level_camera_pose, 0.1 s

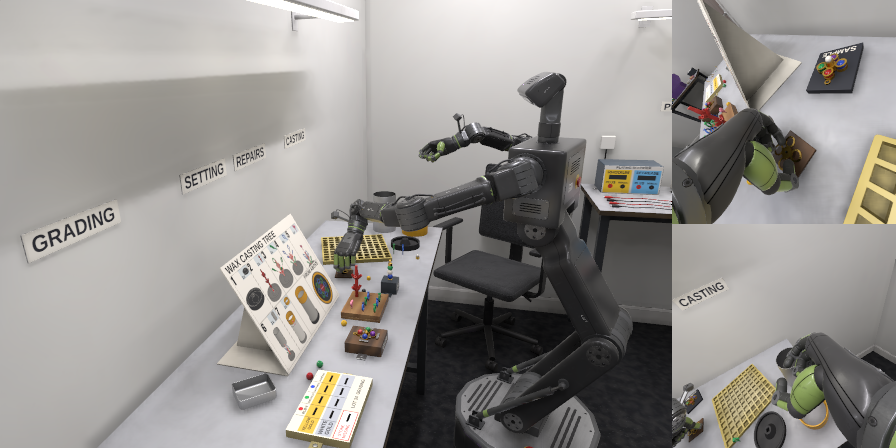R 341 377 1890, -69 57 -44, -53 1 85, 8, tips 18 30 106, 18 64 107, 6 43 74, -10 40 66, -21 39 59. L 6 682 1505, 0 100 -1, 53 1 85, 16, tips 17 -22 108, 18 -61 110, 7 -44 73, -10 -40 65, -21 -39 59. Base. Camera 697, -1 32 95, 100 3 0
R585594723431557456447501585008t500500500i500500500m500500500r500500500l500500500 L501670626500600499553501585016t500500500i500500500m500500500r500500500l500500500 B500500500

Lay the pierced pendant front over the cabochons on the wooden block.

L502670626500600499553501585000t500495498i501508496m500500497r500500497l501500498
